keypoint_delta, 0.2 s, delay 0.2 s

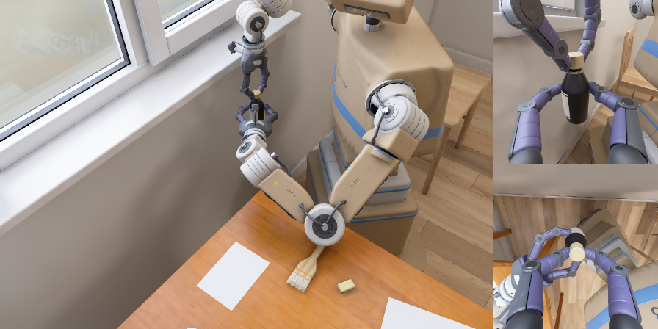R -17 790 1016, 0 100 0, 65 0 76, 16, tips 0 -15 144, 0 18 145. L -15 839 1010, 5 15 99, 100 0 -5, 37, tips 0 27 145, 0 -27 145. Camera 937, -4 73 68, 100 5 0

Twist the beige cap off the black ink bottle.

R500499501528500507475500494t500536476i500447458 L500500499485501501514501500t500459477i500555464
